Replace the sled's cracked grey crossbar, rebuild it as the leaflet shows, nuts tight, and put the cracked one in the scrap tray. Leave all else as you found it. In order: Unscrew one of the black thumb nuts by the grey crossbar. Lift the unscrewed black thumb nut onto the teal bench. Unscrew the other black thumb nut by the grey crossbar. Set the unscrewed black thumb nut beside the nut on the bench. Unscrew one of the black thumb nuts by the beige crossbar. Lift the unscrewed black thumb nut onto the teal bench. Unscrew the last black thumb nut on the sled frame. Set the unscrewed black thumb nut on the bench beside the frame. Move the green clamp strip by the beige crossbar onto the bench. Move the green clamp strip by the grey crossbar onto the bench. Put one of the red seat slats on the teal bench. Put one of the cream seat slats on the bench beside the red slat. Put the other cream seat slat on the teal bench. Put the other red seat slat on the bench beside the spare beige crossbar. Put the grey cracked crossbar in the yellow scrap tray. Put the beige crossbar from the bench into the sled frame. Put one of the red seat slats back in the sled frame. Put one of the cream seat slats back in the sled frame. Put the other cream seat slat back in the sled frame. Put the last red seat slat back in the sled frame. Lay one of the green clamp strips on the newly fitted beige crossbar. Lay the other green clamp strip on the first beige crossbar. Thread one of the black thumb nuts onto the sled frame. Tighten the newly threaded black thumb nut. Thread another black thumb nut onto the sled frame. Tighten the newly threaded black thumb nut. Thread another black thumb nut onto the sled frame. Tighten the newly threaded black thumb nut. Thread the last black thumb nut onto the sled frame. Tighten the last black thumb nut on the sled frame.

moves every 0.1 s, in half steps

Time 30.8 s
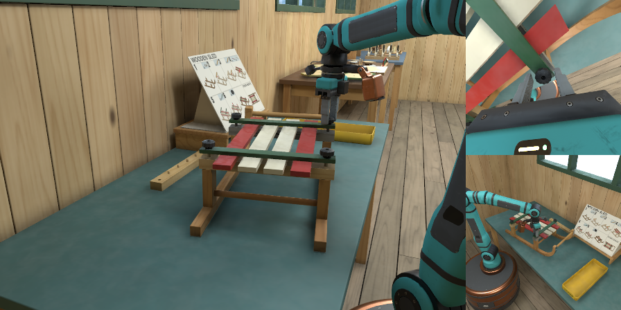C519 R569574540500600500564500577044

hold
hold
hold
R500498497500500500460
R500498497500500500460
R502498499500500500460
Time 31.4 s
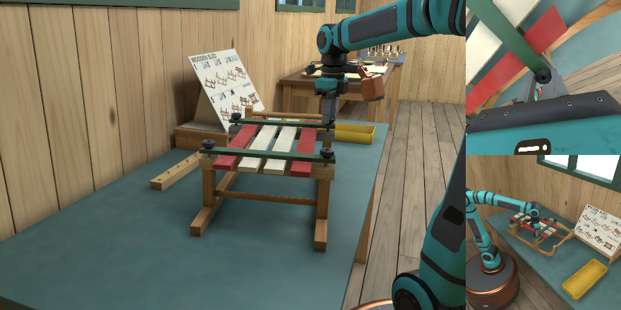C519 R569574541500600500565500576031

R502498499500500500490
R502498499500490500490
R502498499500458500490
R502498499500424500500
R502496499500394500500
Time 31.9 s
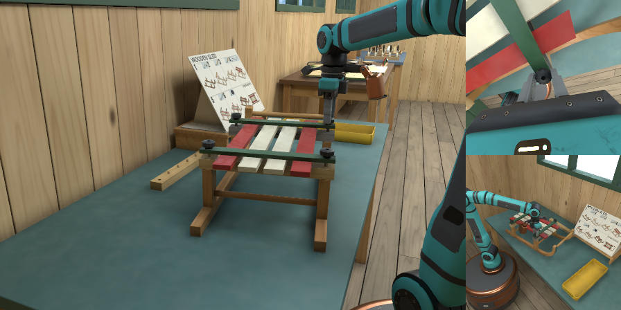C519 R569574541500600500539500592031

R501496497500378500500
R501496497500370500500
R502496498500368500500
R502496498500368500500
R503496499500368500500
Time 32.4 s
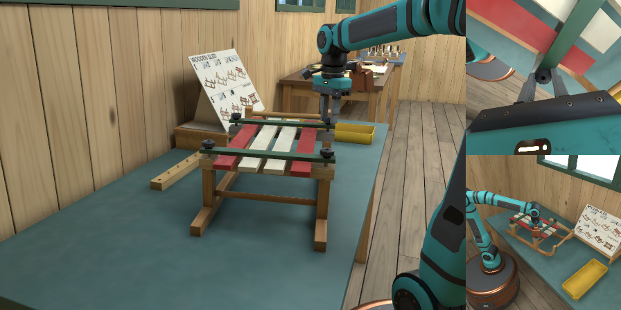C519 R569574540500600500441500581031

R501496498500368500500
R501494499500368500500
R502494499500368500500
R501494497500368500500
R502494498500368500500
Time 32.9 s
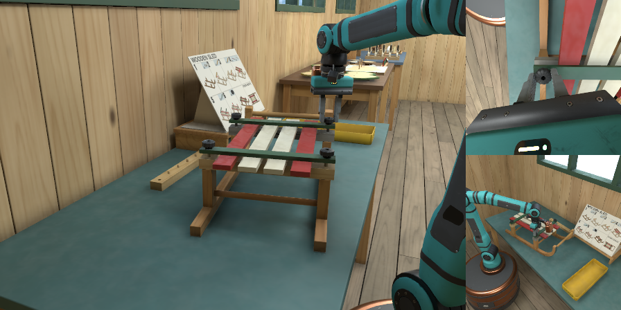C519 R569574540500600500401500490031

R502494498500368500500
R502494498500368500500
R501494498500368500500
R501492498500368500500
R501492499500368500500
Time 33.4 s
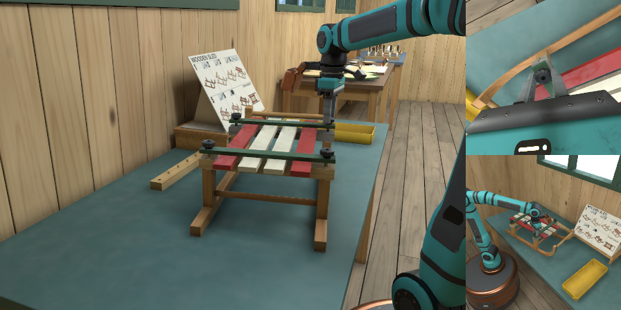C519 R569574540500600500459500409031

R502492499501374502500
R501492497501386502500
R502492498500412500500
R502492498500450500500
R502492498500480500500
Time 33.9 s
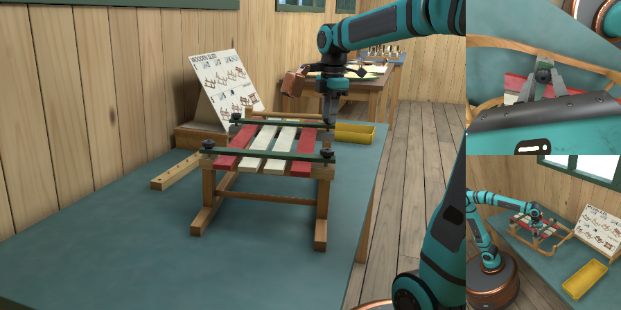C519 R569574540500600500527500404031

hold
hold
hold
R501492498500500500513
hold
hold
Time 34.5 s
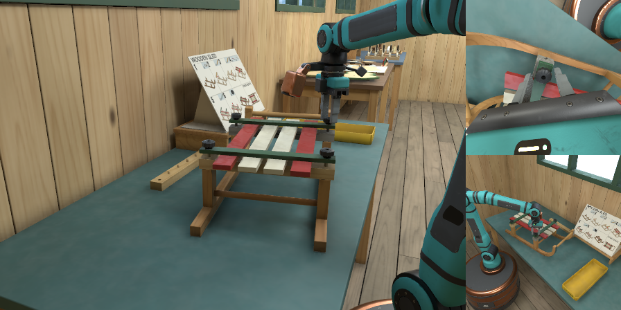C519 R569573541500600500528500404044

hold
R503500497500516500500
R503500497500548500500
R501498498500584500500
R500498498500610500500
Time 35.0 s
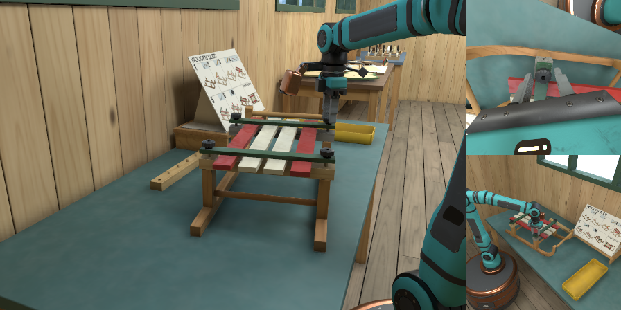C519 R570573540500600500503500400044

R500498498500624500500
R502500498500630500500
R501500497500632500500
R502498496502632499500
R503498497501632499500
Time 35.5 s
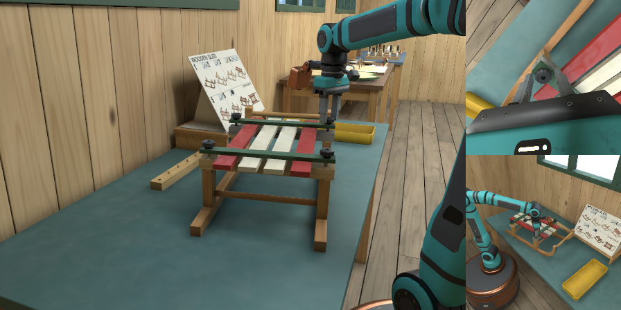C519 R569573540500600499417499444044

R501498498501632498500
R501498498500632500500
R500498498500632500500
R502498498500632500500
R501498498500632498500
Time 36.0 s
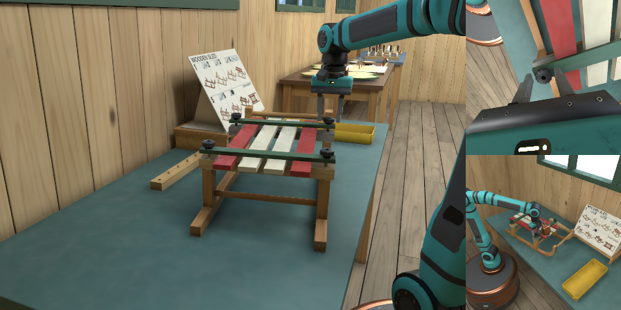C519 R570573540499600500410500544044

R501498497499632498500
R500498497500632500500
R501500498500632500500
R501500498500622500500
R501498498498610499500
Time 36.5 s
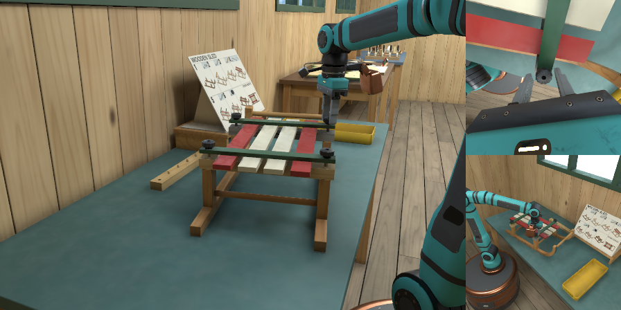C519 R570574540499600500492500600044

R500498498500576500500
R502498498500540500500
hold
hold
hold
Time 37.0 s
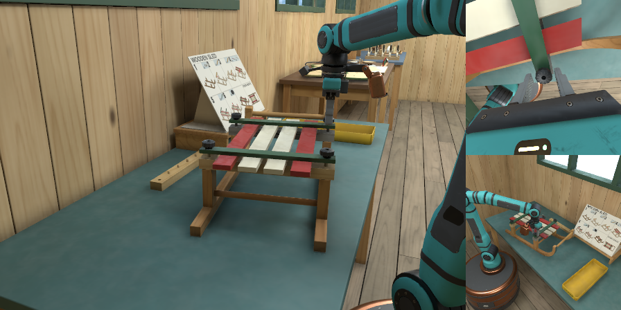C519 R570574540499600500526500596044

R502496499500500500460
R501496498500500500460
R501498498500500500460
R501498498500500500490
R501498498500490500490
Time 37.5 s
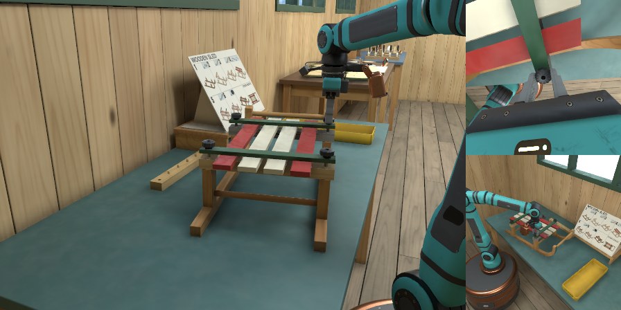C519 R570574540500600500526500597029

R501498498500458500490
R501498498500424500500
R500498498500394500500
R500498498500378500500
R501496496500370500500
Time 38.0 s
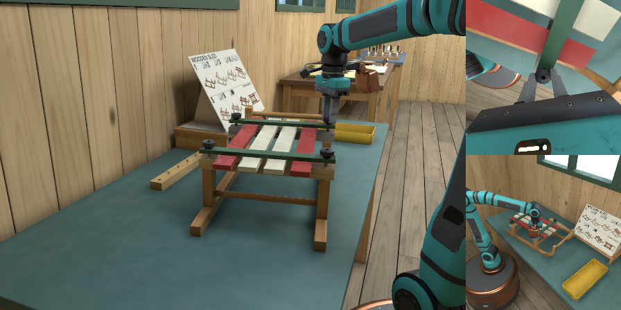C519 R570574541500600500458500591029

R501496496502368501500
R500496496502368501500
R501496496501368501500
R502496496501368502500
R500496496501368502500
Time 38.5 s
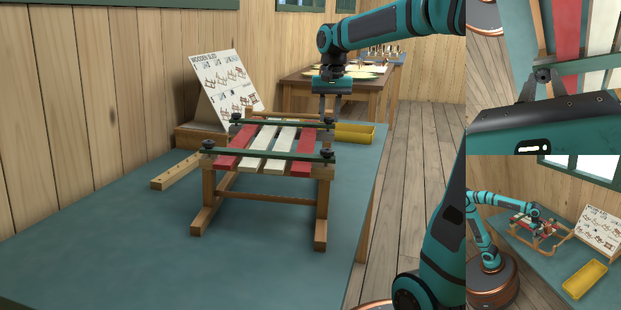C519 R569574541500600500400500509029

R501496496500368502500
R502496496500368502500
R501496496500368502500
R502494496499368502500
R502494497499368502500
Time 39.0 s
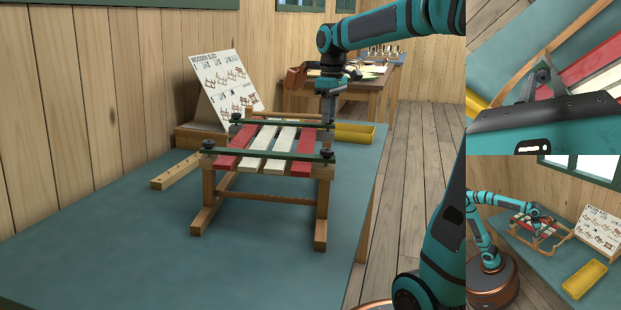C519 R569573541500600500443500418029

R502494496498368501500
R503494496498368501500
R503494497498368501500
R504494496500368500500
R502494496500368500500
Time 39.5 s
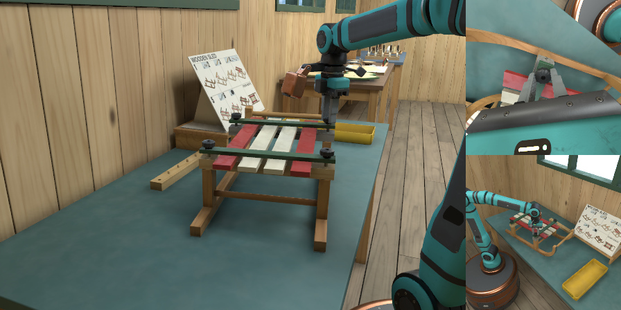C519 R569573540500600501542500409029

R503494497500368500500
R504492498500368500500
R503492497500372500500
R503492498500384500500
R502492499500404500500
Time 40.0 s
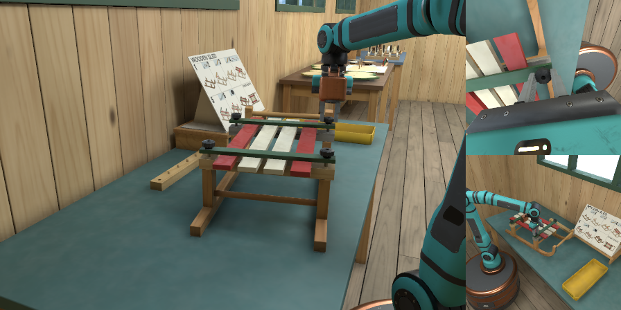C519 R569573540499600500599501485029

R502492498500442500500
R502492498500474500500
hold
hold
hold
R502492498500500498515
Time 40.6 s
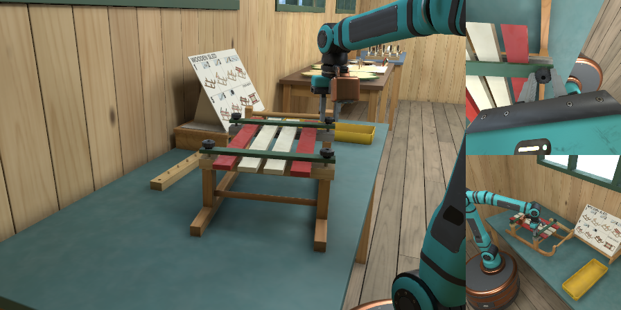C519 R569573540499600500600501504029

hold
hold
hold
R500500498500510500500
R500500498500540500500
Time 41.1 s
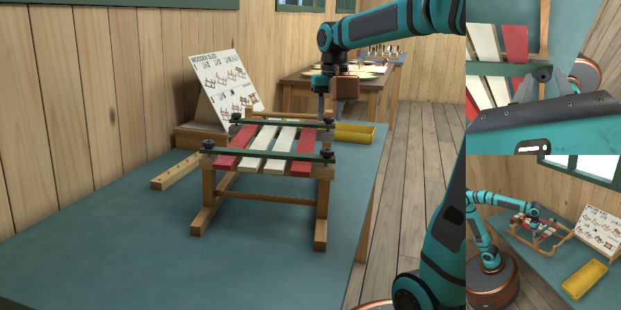C519 R569573540500600500600500502044

R502500498500574500500
R502498498500604500500
R502498498500620502500
R501498497501626502500
R501498497500628500500
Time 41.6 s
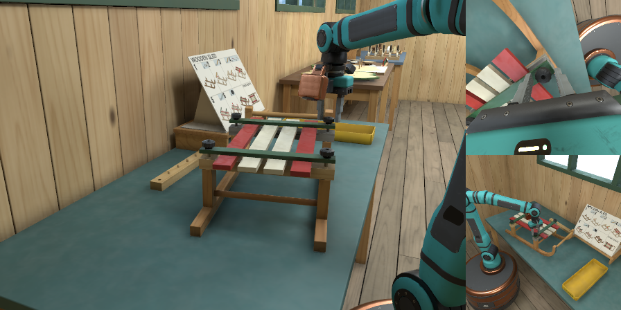C519 R569573540500600500573500432044

R501498499500630500500
R501500498500630500500
R503500499502628501500
R502498498502628500500
R502498498500628500500
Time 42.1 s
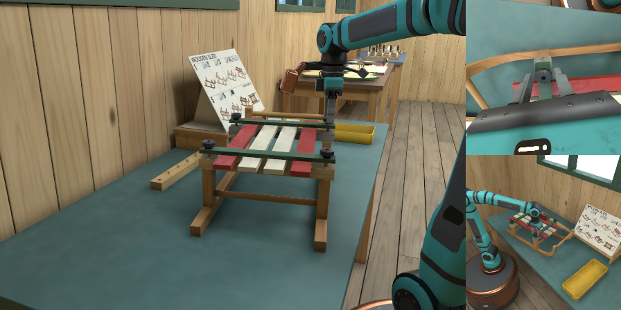C519 R570573540500600500480500402044

R501498496500628500500
R501498497500628500500
R500498497502630499500
R501498499501630499500
R501498498500628500500
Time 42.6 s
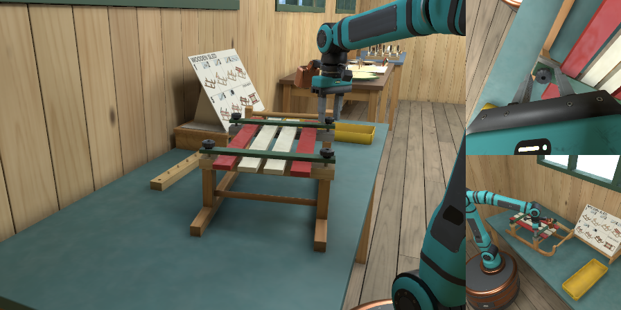C519 R570573540500600499406500466044

R501498498500628500500
R500498498500628500500
R502498498502628498500
R501498498501628498500
R501498497500624500500
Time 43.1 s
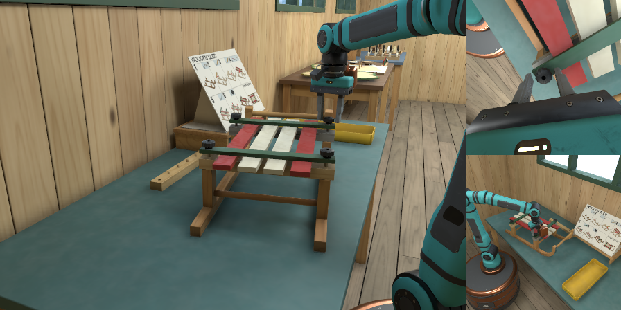C519 R570573540500600500422500562044

R500498497500614500500
R501498498500590500500
R501498498498554499500
hold
R501498498500504500500
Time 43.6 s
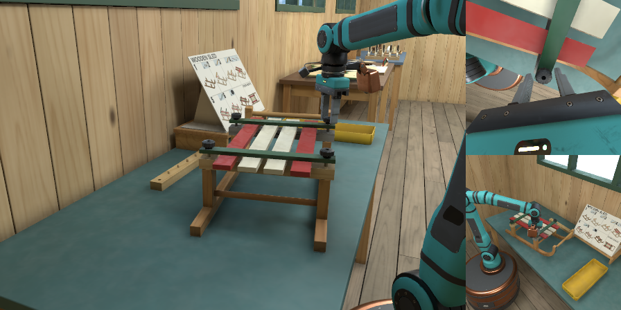C519 R569573540500600500472500596044

hold
hold
R502498499500498500460
R502498499500500500460
R502498499500500500469
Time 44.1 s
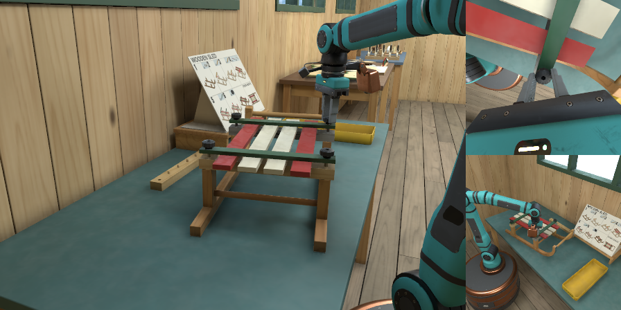C519 R569573540500600500472500596030

hold
R501498498500488500500
R501498498500456500500
R501498498500422500500
R501498498500394500500
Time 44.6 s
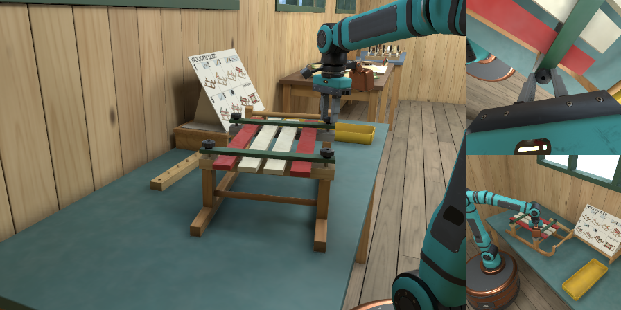C519 R569573540500600500443500582030

R501496498500380500500
R501496498500374500500
R502496499501372502500
R502496499501372502500
R501496498501372502500
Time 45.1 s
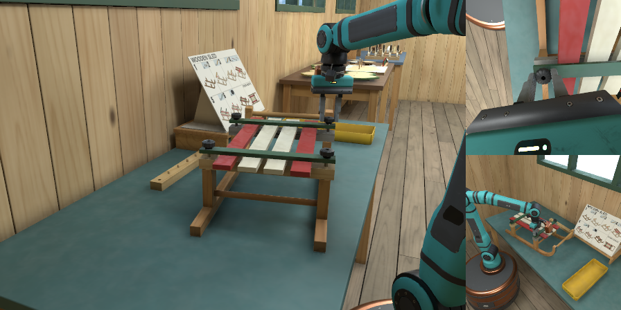C519 R569573540500600500400500497030

R502496498500370500500
R502496498500370500500
R501496498499372502500
R501496498501372503500
R501494499501372501500
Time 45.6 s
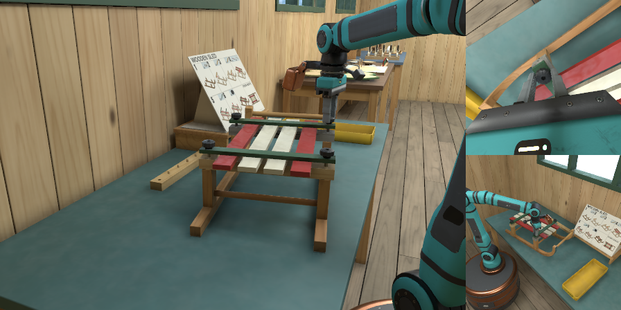C519 R570573540500600500450500413030

R500494497501370502500
R501494497500370500500
R502494498500372500500
R500494498500372500500
R500494498500372500500
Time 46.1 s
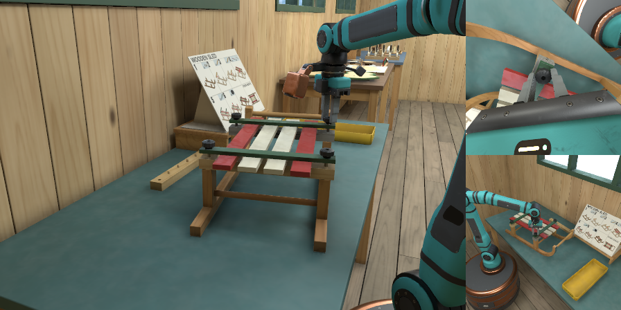C519 R570573540500600500548500412030

R501494498500370500500
R501494498500370500500
R500492497500376500500
R501492497500388500500
R501494497500414500500
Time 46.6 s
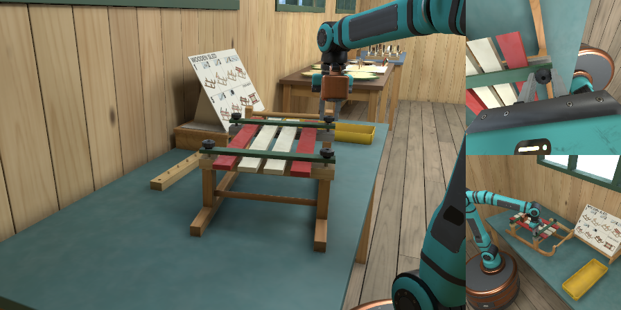C519 R569572540500600500599500489030

R502498498500452500500
R502498498500482500500
R502498498
hold
hold
R502482498
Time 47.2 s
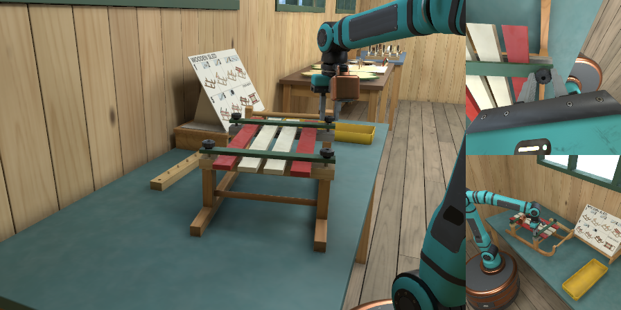C519 R569572540500600500600500503030

R504466500
R518450511500502500500
R531446523500510500500
R541456529500544500500
R542472531500580500500
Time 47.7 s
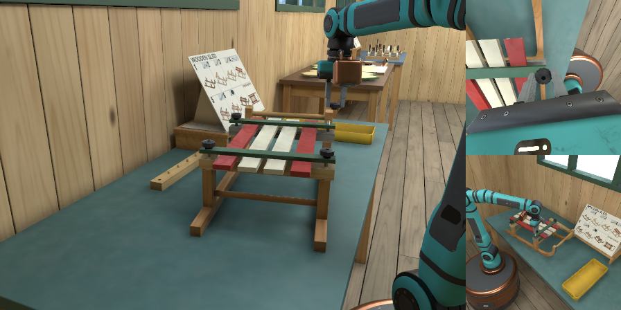C519 R575563545499600500599501487030

R538488528500606498500
R532494524500616498500
R528498521500618500500
R528498518501618502500
R529500519501618501500
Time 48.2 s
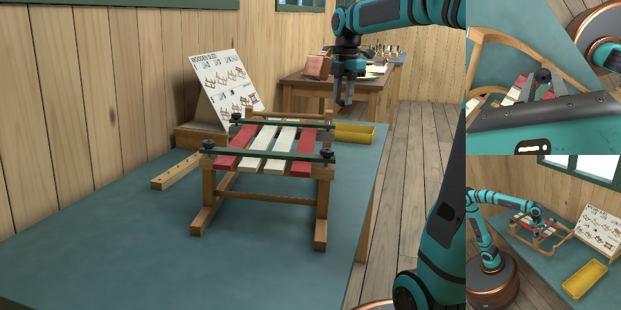C519 R582562550500600499550500414030

R529500518500618500500
R526502519501618498500
R528502519500618498500
R527504520502618498500
R527504519502618500500
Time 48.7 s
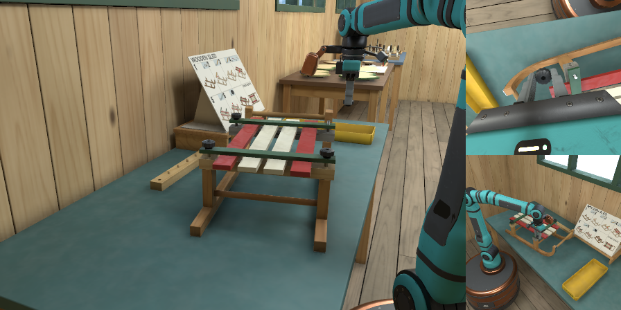C519 R588563555500600499460499408030

R526506517500618500500
R528508517500618500500
R529512520500618500500
R536518525501612498500
R547534535501582498500
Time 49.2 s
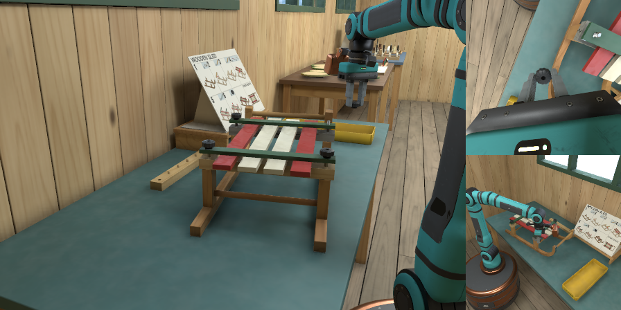C519 R593566560499600499405499468030

R559554545501548498500
R566586550
R564612549
R552634540
R539644528
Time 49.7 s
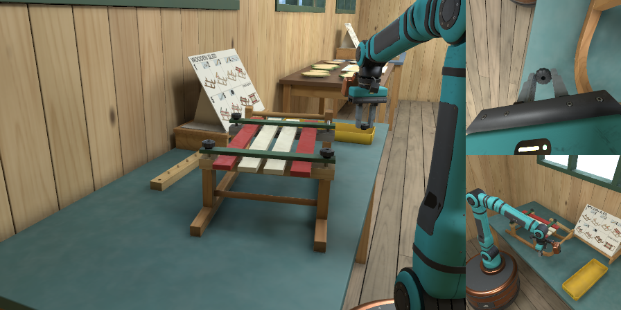C519 R607590571499600499401499489030

R526642517
R515632508
R506604503
R502578498
R500550498
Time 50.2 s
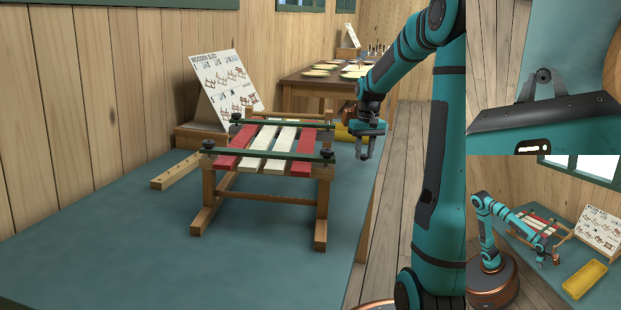C519 R610615573500600499401500489030

R500534496
R500518498
hold
hold
R502500498500500500518
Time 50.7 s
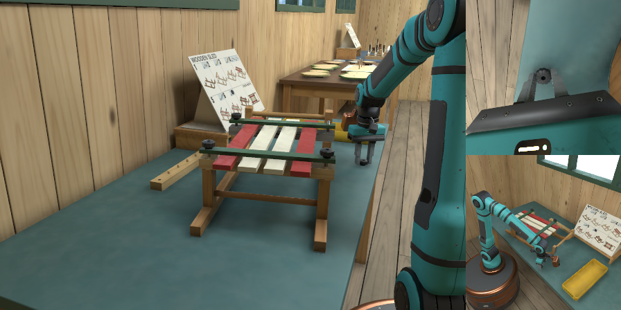C519 R610619573500600500401500489030

hold
hold
hold
R500494498
R500482498
R500462498
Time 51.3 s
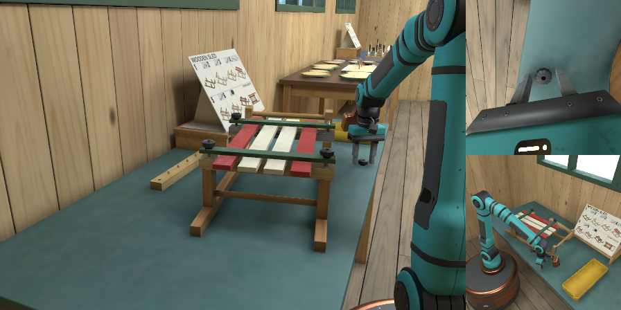C519 R610618573500600499401500489048

R500432498500504500500
R498402498500508500500
R490374497500522500500
R478354496500538500500
R462350494500558500500
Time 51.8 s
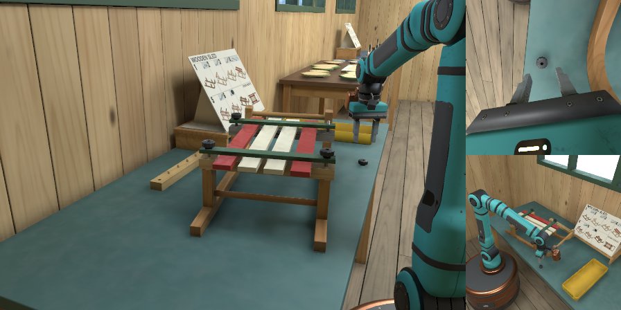C519 R608596573500600500400500501048

R446352491500574500500
R426364486500586500500
R408376483500590500500
R387396479500590500500
R371414479498590501500
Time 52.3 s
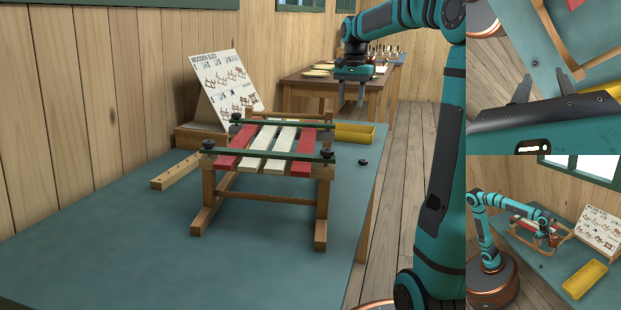C519 R591566570500600500421500561048

R359436477498590501500
R351454475499590501500
R347474476499590502500
R344486474499590502500
R343494476499590502500
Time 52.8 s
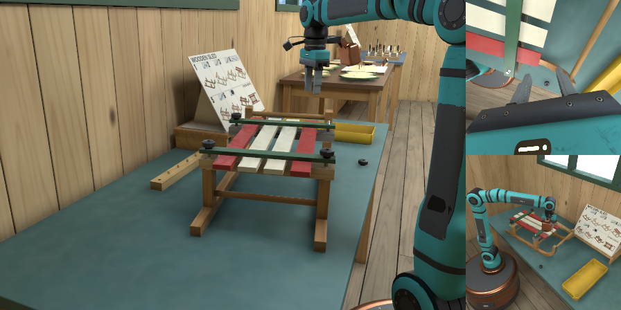C519 R558556565501600500480500598048

R342498474500590502500
R341500475500588502500
R341500474500582502500
R344502474499566502500
R352502474499548503500
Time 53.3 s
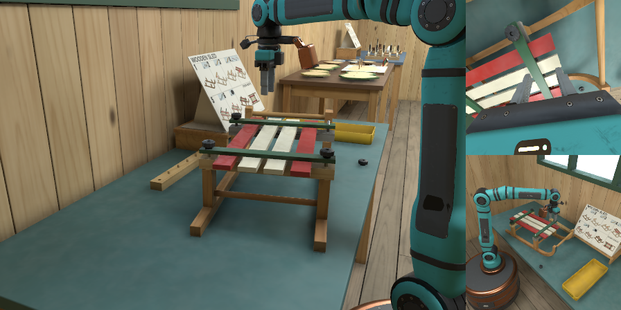C519 R522556560501600500544499590048

R374508480499526503500
R399516483499512503500
R439524489
R470528494
R493518497
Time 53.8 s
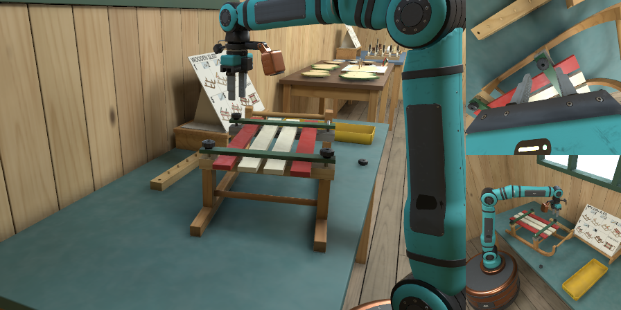C519 R502560557500600500555500583048

R501508497
hold
hold
hold
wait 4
R502510499
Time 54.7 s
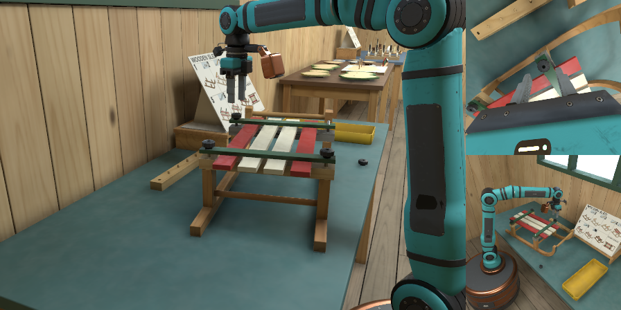C519 R502562557500600500555500583048

R502526499
R502546499
R502554499
R502550499
R502538499
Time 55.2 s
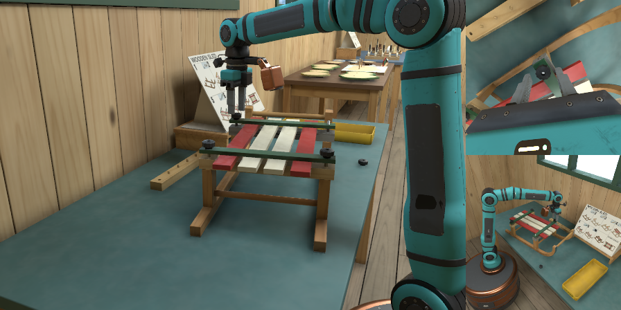C519 R502571557500600500555500583048

R501520497
hold
hold
hold
R503498498500500500460
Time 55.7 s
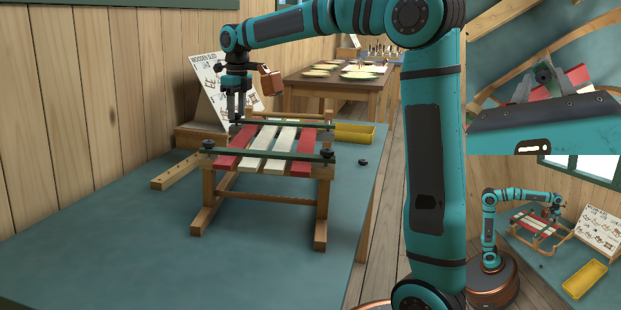C519 R502574557500600500555500583048

R503498498500500500460
R501498497500500500464
hold
R501496497500494500500
R502496499500468500500
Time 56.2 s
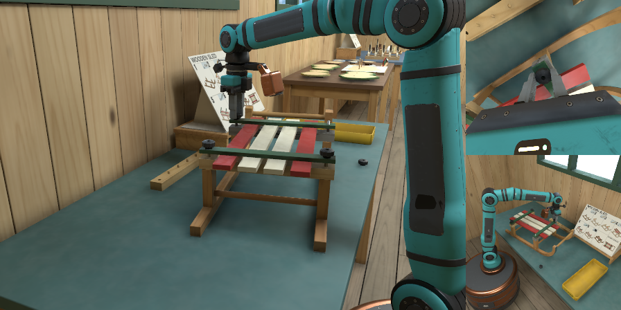C519 R502574557500600500553500585029

R502496499500434500500
R502496499500402500500
R501496497500384500500
R501496498500376500500
R500496498502374500500
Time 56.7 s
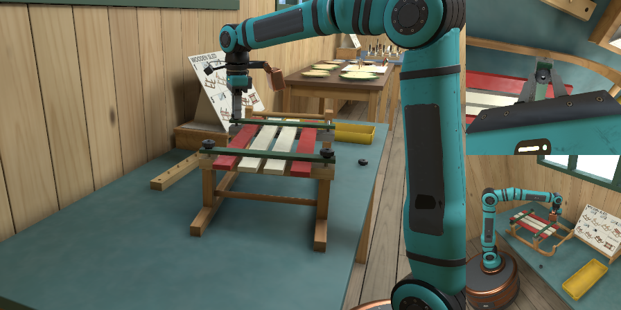C519 R502574557500600499475501597029

R500496498502372500500
R501496498502372501500
R501496498502372501500
R500496497501372501500
R501494497501372502500
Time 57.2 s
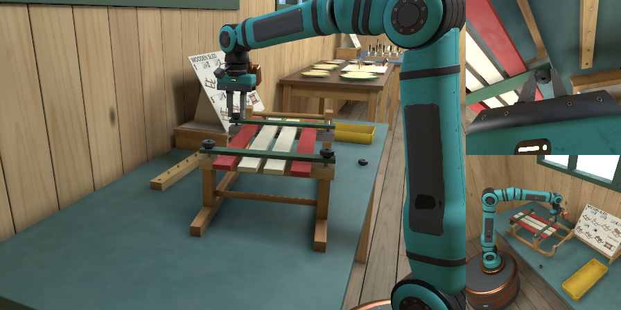C519 R502574557500600500405500530029

R501494497501372502500
R502494498500372502500
R502494496500372502500
R503494496500372502500
R502494496499372502500
